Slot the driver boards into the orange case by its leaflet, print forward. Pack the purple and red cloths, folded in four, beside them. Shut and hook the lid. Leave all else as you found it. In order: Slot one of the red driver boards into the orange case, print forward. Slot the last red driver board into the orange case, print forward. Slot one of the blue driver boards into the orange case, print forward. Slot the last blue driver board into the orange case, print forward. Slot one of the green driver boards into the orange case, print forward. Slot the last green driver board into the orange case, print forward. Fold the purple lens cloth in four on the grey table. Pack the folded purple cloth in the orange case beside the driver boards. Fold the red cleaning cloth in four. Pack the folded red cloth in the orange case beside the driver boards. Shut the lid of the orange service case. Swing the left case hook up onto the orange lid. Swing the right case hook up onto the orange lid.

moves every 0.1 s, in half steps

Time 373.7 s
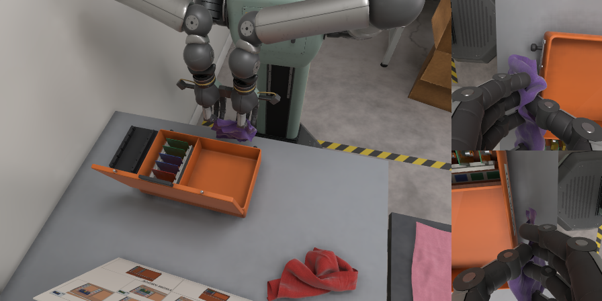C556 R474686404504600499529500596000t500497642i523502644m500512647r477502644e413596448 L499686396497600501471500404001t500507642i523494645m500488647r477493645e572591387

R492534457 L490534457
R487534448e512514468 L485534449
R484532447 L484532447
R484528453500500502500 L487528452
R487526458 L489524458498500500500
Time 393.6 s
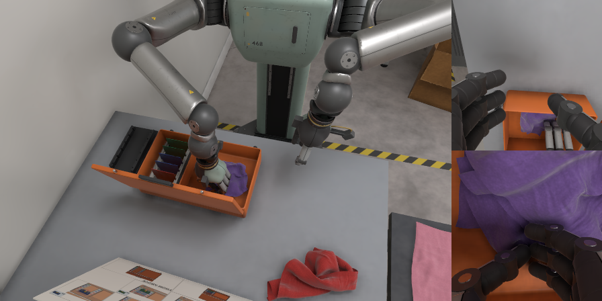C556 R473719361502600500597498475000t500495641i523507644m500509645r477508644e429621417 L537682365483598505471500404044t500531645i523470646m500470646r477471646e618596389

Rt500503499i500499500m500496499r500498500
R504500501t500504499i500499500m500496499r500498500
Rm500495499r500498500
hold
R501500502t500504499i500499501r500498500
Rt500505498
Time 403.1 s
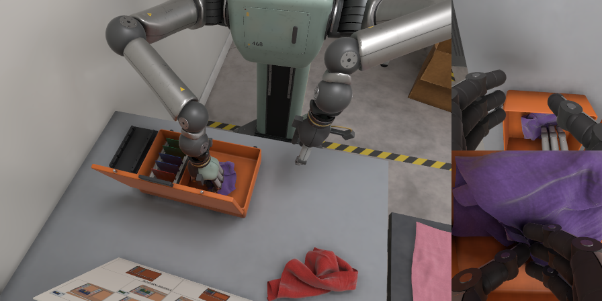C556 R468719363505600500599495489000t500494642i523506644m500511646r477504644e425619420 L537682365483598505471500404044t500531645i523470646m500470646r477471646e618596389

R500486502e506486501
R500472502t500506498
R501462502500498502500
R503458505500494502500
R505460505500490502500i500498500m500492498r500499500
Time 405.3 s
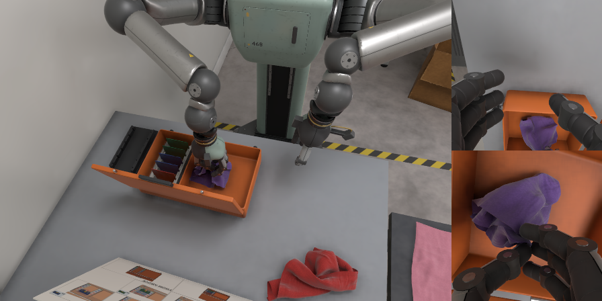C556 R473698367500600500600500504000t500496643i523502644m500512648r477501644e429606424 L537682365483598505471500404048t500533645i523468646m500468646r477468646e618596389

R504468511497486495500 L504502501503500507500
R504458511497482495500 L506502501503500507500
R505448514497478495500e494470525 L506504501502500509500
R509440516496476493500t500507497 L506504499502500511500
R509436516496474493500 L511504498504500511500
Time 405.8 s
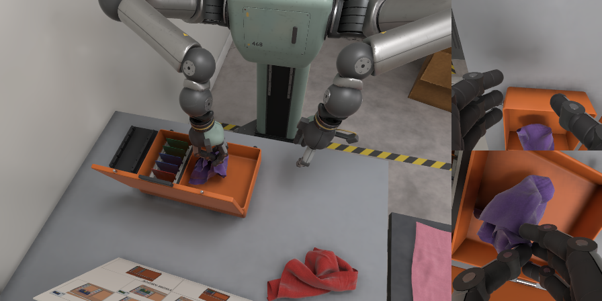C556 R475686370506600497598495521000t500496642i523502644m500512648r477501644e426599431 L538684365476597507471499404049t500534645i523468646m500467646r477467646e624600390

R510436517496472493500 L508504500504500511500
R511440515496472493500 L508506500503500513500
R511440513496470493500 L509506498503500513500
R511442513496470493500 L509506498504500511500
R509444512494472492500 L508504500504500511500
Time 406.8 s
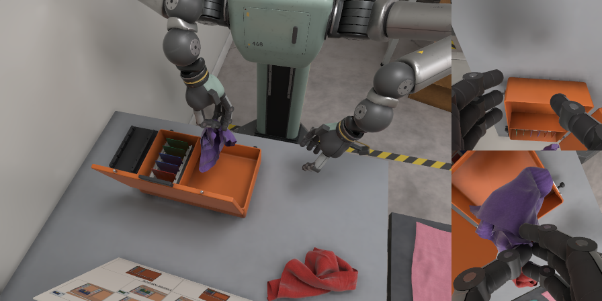C556 R482656376522597491572490568000t500496643i523502644m500512648r477501644e422588445 L543687363455588513471499404049t500534645i523468646m500467646r477467646e640613394

R519450506487474493500 L508506500505500514500
R521452505487474493500 L508506500506500512500
R524452503486474491500 L509506498504500511500
R526458502488474491500 L509504498502500511500
R527462500487474493500 L508504500503500513500
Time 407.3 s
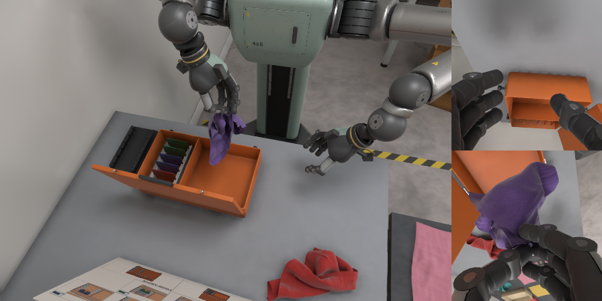C556 R488643376532594486552494585000t500496643i523502644m500512648r477501644e421586449 L545689363445582516471500404049t500534645i523468646m500467646r477467646e646620397

R531466497487474493500 L508506500503500513500
R536472494488476491500 L508506500504500511500
R539478491492480492500 L506504499504500511500
R546484488494484492500 L506506499504500511500
R553488486497490495500e526494475 L506504499504500509500
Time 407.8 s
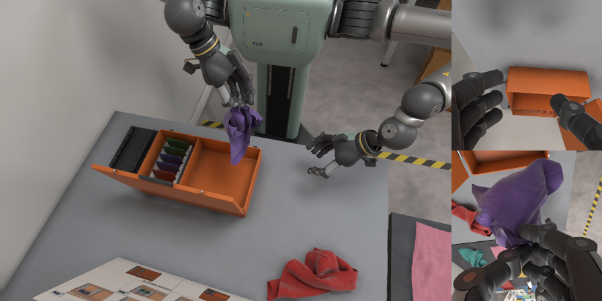C556 R499636374542590486534500594000t500496643i523502644m500512648r477501644e424586447 L547690362436574519471500404049t500534645i523468646m500467646r477467646e651626400

R550490487497492495500e528494476 L506502501503500507500
R541492491497494495500 L504502501501500506500
R526496494499496496500 L501500502501500504500
R515496497 L500498502
hold
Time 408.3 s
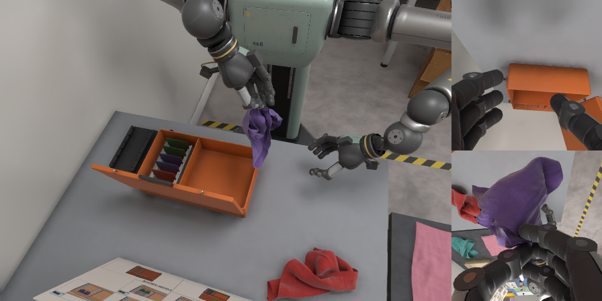C556 R509635371545588487529500596000t500496643i523502644m500512648r477501644e429585442 L548691362433571520471500404049t500534645i523468646m500467646r477467646e652628401

hold
hold
L498498501500500502500
hold
R497500503
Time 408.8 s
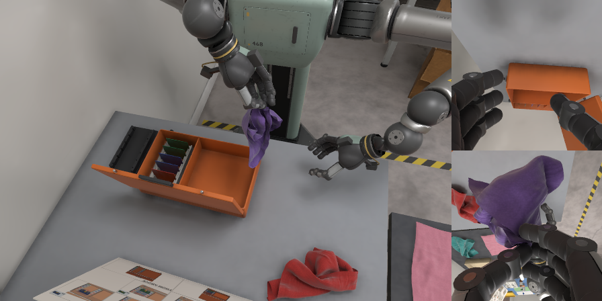C556 R509635371545588487529500596000t500496643i523502644m500512648r477501644e429585442 L548691362432570520471500404049t500534645i523468646m500467646r477467646e653628401

hold
hold
hold
hold
B500503500
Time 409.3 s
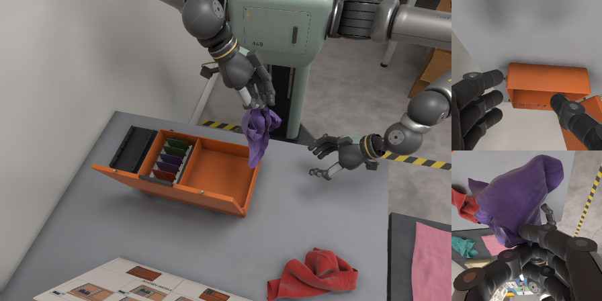C556 R509635371545588487529500596000t500496643i523502644m500512648r477501644e429585442 L548691362432570520471500404049t500534645i523468646m500467646r477467646e653628401

B500513500
B500527500
L506500501500500500500 B500541500
B500549500
B500551500
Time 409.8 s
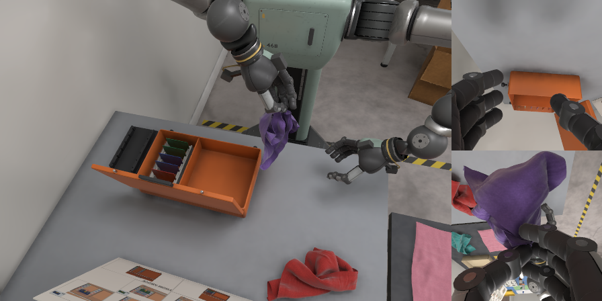C556 R524635366545588487529500596000t500497643i523502644m500512648r477501644e444585437 L563691357432571520471500404049t500534645i523468646m500467646r477467646e668628396

B500544500
B500531500
B500515500
hold
hold
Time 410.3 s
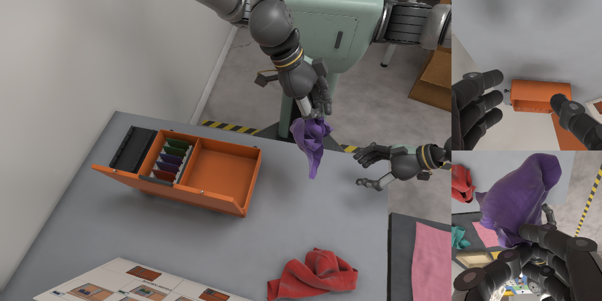C556 R538635362545588487529500596000t500497643i523502644m500512648r477501644e457585434 L577691353432571520471500404049t500534645i523468646m500467646r477467646e681628392

L500498502
hold
hold
hold
hold
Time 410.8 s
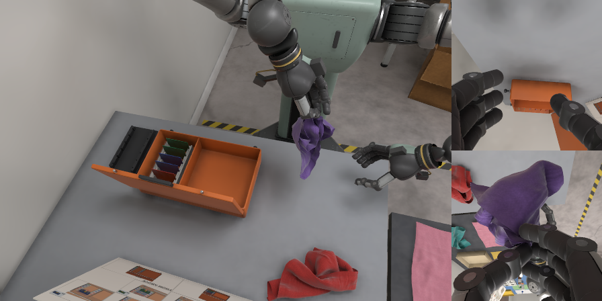C556 R538635362545588487529500596000t500497643i523502644m500512648r477501644e458585433 L577691353432571520471500404049t500534645i523468646m500467646r477467646e681628392

hold
hold
hold
hold
hold
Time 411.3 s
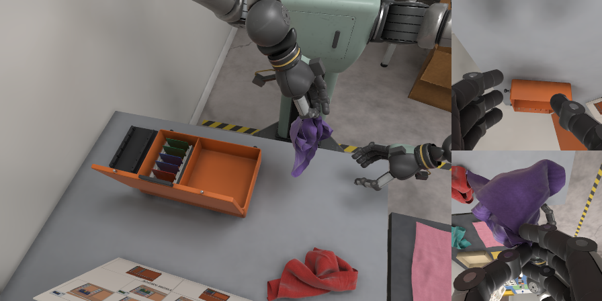C556 R538635362545588487529500596000t500497643i523502644m500512648r477501644e458585433 L577691353432571520471500404049t500534645i523468646m500467646r477467646e681628392

hold
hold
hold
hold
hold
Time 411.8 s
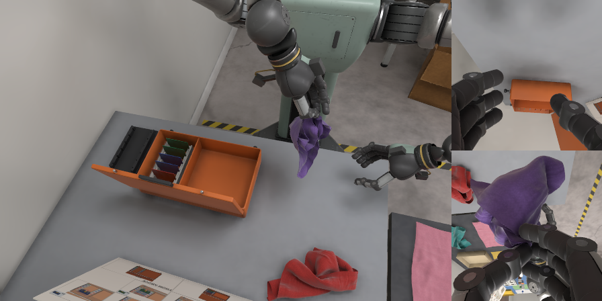C556 R538635362545588487529500596000t500497643i523502644m500512648r477501644e458585433 L577691353432571520471500404049t500534645i523468646m500467646r477467646e681628392

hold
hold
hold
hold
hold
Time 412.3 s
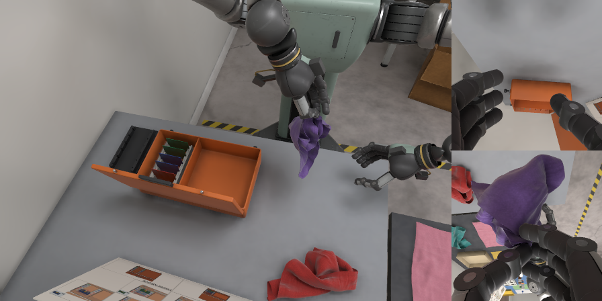C556 R538635362545588487529500596000t500497643i523502644m500512648r477501644e458585433 L577691353432571520471500404049t500534645i523468646m500467646r477467646e681628392

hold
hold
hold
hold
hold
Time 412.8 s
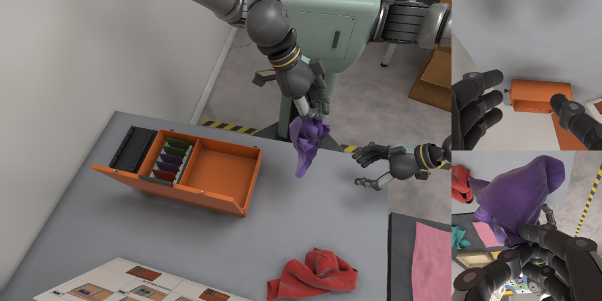C556 R538635362545588487529500596000t500497643i523502644m500512648r477501644e458585433 L577691353432571520471500404049t500534645i523468646m500467646r477467646e681628392

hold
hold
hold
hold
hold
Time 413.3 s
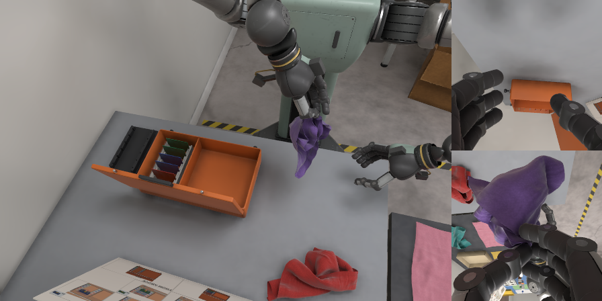C556 R538635362545588487529500596000t500497643i523502644m500512648r477501644e458585433 L577691353432571520471500404049t500534645i523468646m500467646r477467646e681628392

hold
R499500504500498500500 Lt500498500i500502500m500502500r500502500
R497502503500494502500 Lt500495500i500505500m500505500r500505500
R498506501497488503500
R498508501497484505500 L500500500t500495500i500505500m500505500r500505500
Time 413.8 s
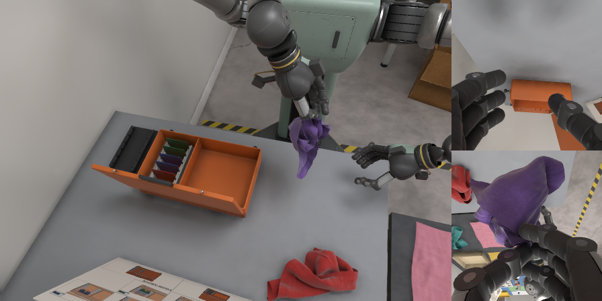C556 R538636362545589488524500597000t500497643i523502644m500512648r477501644e459585433 L577691353432571520471500404043t500531645i523471646m500471646r477470646e681628392

R497512503496478509500 Lt500498500i500501500m500501500r500501500
R497516505495472511500 L498500500t500494499i500503500m500503500r500503500
R497518503493470511500 L498500500t500499500i500499500m500499500r500500501
R495520503493468511500 L500500500t500495499i500502500m500502500r500503500
R495520503495466511500 L500500500t500501500i500501500m500501500r500501500
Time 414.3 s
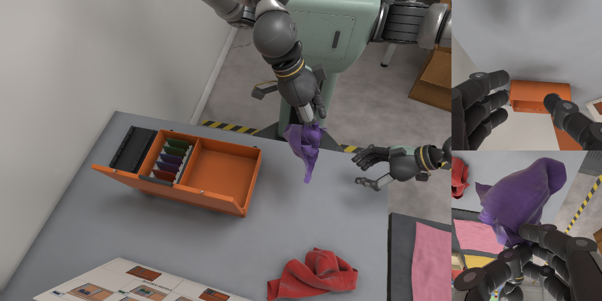C556 R537641362538592495499506600000t500497643i523502644m500512648r477501644e464582432 L577692352432571520471500404036t500527645i523473646m500473646r477473647e681628392

R497520503495466513500 L500500500i500501500m500501500
R497520503493468513500 L500500500
R497520505493468511500 L498500500
R497520505495468511500 L498500500
R495518503495468513500 L498500500
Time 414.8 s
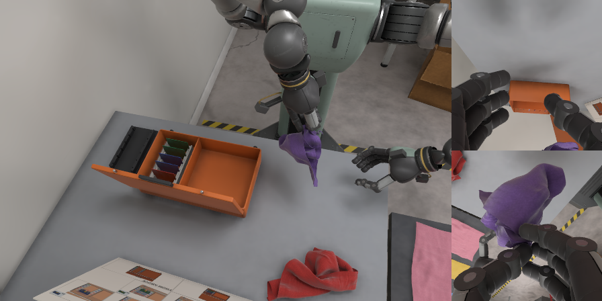C556 R536647363529596501468509594000t500497643i523502644m500512648r477501644e473578431 L577692351432571520471500404036t500528644i523474646m500474646r477474647e681628391

R497518503493466513500 L500500498
R497520503493466511500 L500500498
R497520505495468511500 L498500500
R497520505495468511500 L498500500
R497520505493466511500 L500500500
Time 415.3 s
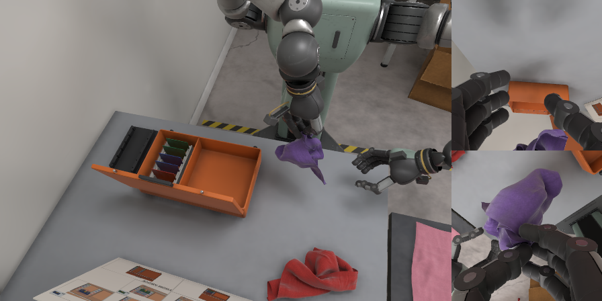C556 R535652363518598504439508579000t500497642i523502644m500512648r477501644e482575431 L577693351432571520471500404036t500528644i523474646m500474646r477474647e680628391

R497520503493466513500 L500500500
R497520503493466513500 L498500500
R497520505495468511500 L498500500
R497518505495470511500 L498500500
R497516503493472511500 L500500500
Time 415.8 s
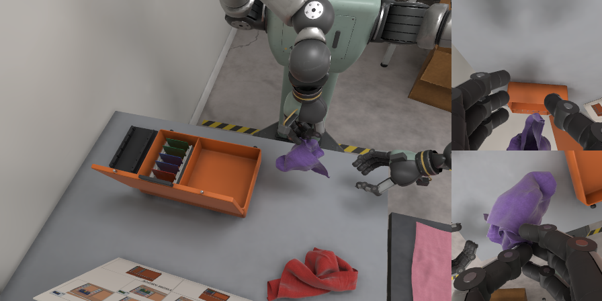C556 R534658363506600502417504556000t500497642i523502644m500512648r477501644e489573432 L577694350432571520471500404036t500528644i523474646m500474646r477474647e680628390

R499514504494476509500t500507497e528492504 L500500500
R497510505497480505500
R497506503499486504500
R497504503500492502500i500498500m500488496r500499500
hold
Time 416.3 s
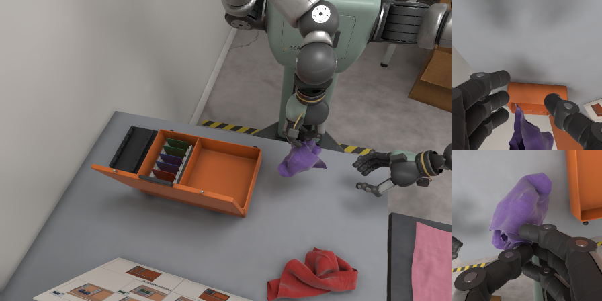C556 R534661363500600500409500542000t500497643i523502644m500512648r477501644e494571433 L577694349432571520471500404036t500528644i523474646m500474646r477474647e680628390

hold
Rt500508496m500487495
hold
hold
hold
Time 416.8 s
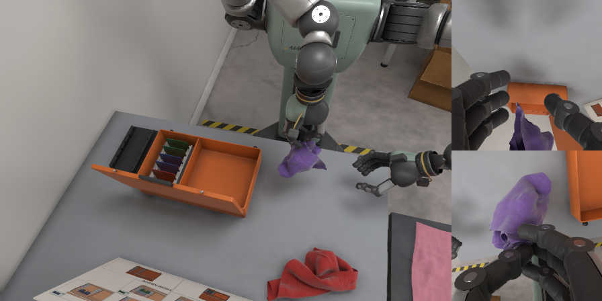C556 R534661364500600500409500541000t500497643i523501644m500512648r477500644e494571433 L577694349432571520471500404036t500528644i523474646m500474646r477474647e680628390

hold
hold
hold
hold
hold
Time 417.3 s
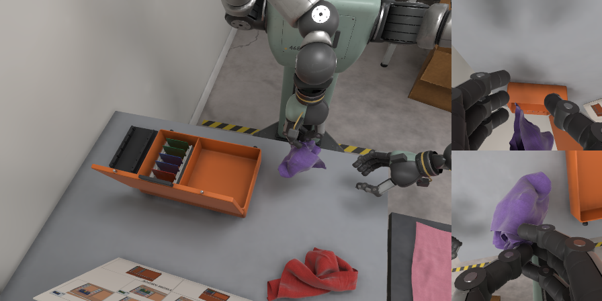C556 R534661364500600500409500542000t500497643i523501644m500512648r477500644e494571433 L577694349432571520471500404036t500528644i523474646m500474646r477474647e680628390

hold
hold
hold
hold
hold
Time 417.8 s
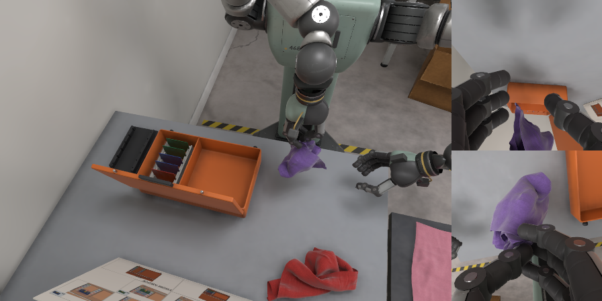C556 R534661364500600500409500542000t500497643i523501644m500512648r477500644e494571433 L577694349432571520471500404036t500528644i523474646m500474646r477474647e680628390

hold
hold
hold
L495500505
L488502509
L482506514
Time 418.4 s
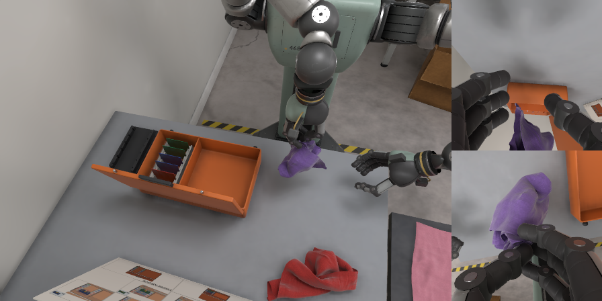C556 R534661364500600500409500542000t500497643i523501644m500512648r477500644e494571433 L576694350432571520471500404036t500528644i523474646m500474646r477474647e680628390

L479508518
L477508519
L477506519
L477506519
L477508517
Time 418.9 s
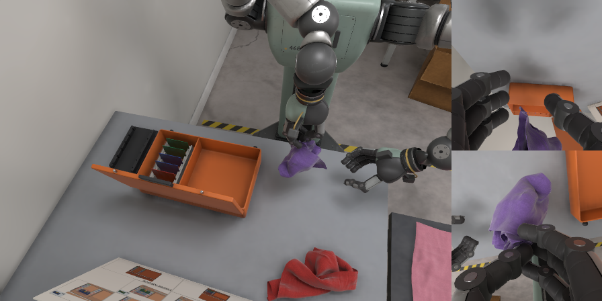C556 R534661364500600500409500542000t500497643i523501644m500512648r477500644e494571433 L570697354432571520471500404036t500528644i523474646m500474646r477474647e678629388

L482506514
L487504511
hold
L497498503
hold
hold
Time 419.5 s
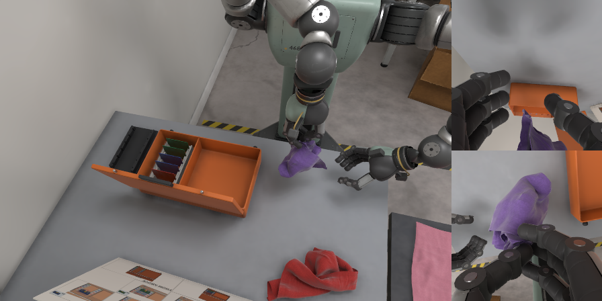C556 R534661364500600500409500542000t500497643i523501644m500512648r477500644e494571433 L568698356432571520471500404036t500528644i523474646m500474646r477474647e677629387

L495496505
L488496506t500499500i500501500m500501500r500501500
L482494506t500498500r500502500
L475490509t500495499i500503500m500502500r500503499
L473490510t500499500i500501500r500501500
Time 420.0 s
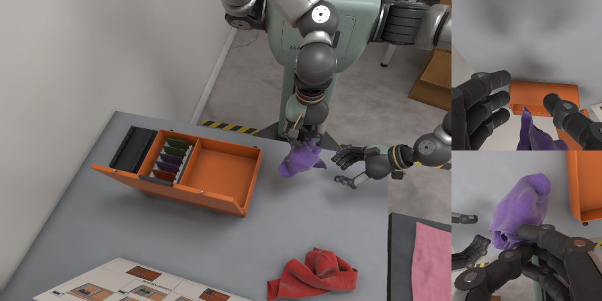C556 R534661364500600500409500542000t500497643i523501644m500512648r477500644e494571433 L564697357432571520471500404034t500526644i523475646m500475646r477475647e675628385

L473490510t500497500i500501500r500502500e482486488
L473488508t500501501r500501500
L473488508t500499500i500501500
L473490510t500494498i500504499m500503499r500503499
L475492509t500499500i500500501m500500501r500501500
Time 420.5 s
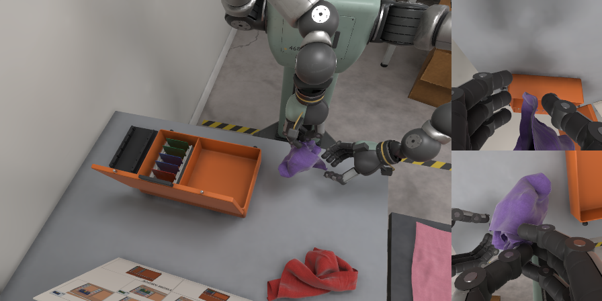C556 R534661364500600500409500542000t500497643i523501644m500512648r477500644e494571433 L557694359432571520471500404030t500524644i523477646m500477646r477477646e671626382

L480492508t500496500i500501500m500502500r500502500
L486492507t500503502i500499501m500500501r500499501
L493496504t500502501
hold
hold
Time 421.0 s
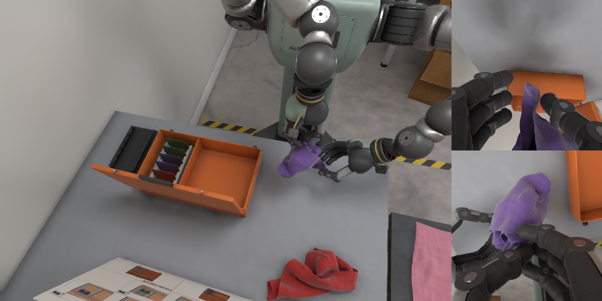C556 R534661364500600500409500542000t500497643i523501644m500512648r477500644e494571433 L554693360432571520471500404029t500524645i523477647m500477647r477477647e670625381

Lt500498500i500503500m500502500r500502500
Lt500497499i500502499m500502499r500502499
Lt500493498i500504499m500504499r500504499
Lt500499500i500501500m500501500r500501500
Lt500497499i500503500m500502500r500502500
Lt500501501i500501500m500500501r500500501
Li500500501
Lt500497499i500502499m500502499r500502499
Lt500500501i500501500m500502500r500502500
Lt500499500
Lt500495498i500503499m500503499r500503499
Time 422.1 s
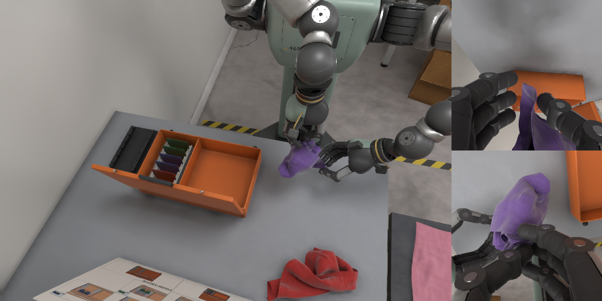C556 R534661364500600500409500542000t500497643i523501644m500512648r477500644e494571433 L554693360432571520471500404018t500518644i523483646m500483646r477483646e670625381

Lt500499500i500501500m500501500r500501500
Lt500496499i500502499m500502499r500502499
Lt500502501i500500501m500500501r500500501
Lt500498501i500503500m500503500r500503500
Lt500498500i500501500m500501500r500501500
Lt500500501i500501500m500501500r500501500
Lt500499500
Lt500496498i500502499m500503499r500503499
Lt500499500i500501500m500501500r500501500
Lt500497500i500504500m500504500r500504500
Lt500499500i500500501m500501500r500501500
Lt500493498i500503499m500503499r500503499
Lt500488495i500506498m500506498r500506498
